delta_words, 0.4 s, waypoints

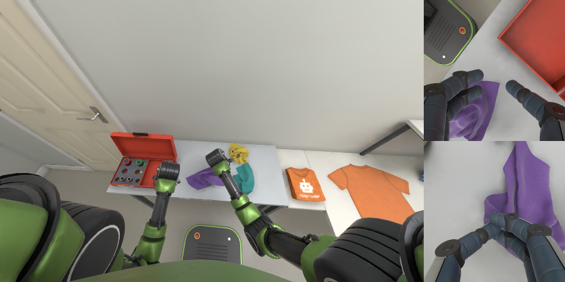R 33 812 397, 0 100 0, -21 0 -98, 0, tips 0 -1 142, 12 2 144, -12 1 145. L -209 759 298, 1 100 -1, -53 1 85, 29, tips 0 24 145, 12 -22 147, -12 -22 147. Base. Camera 881, 0 81 59, 100 0 0

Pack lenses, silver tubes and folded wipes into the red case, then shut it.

R right 6 up 2 near 2 cw 1t500517489i500486492m500484491 L right 0t500500501i500500500m500500500 B500500500
